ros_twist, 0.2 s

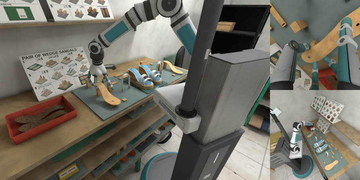R 426 471 111, 17 3 -98, -44 90 -5, 48, tips 0 -32 147, 99 -32 140, 19 27 147, -17 25 146, -100 -33 140. Base. Camera -402 577 543, 79 -35 -51, -39 -92 2

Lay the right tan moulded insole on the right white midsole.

twist: {linear: {x: 0.071, y: -0.023, z: 0.205}, angular: {x: 0.06, y: -0.16, z: -0.04}}
gripper: {position: 0.033}
thumb: {thumb_x: 0.000, thumb_y: 0.000, thumb_z: 0.000}
index: {index_x: 0.000, index_y: 0.000, index_z: 0.000}
middle: {middle_x: 0.000, middle_y: 0.000, middle_z: 0.000}
ring: {ring_x: 0.000, ring_y: 0.000, ring_z: 0.000}
little: {little_x: 0.006, little_y: 0.004, little_z: 0.007}
cmd_vel: {linear: {x: 0.000, y: 0.000}, angular: {z: 0.00}}
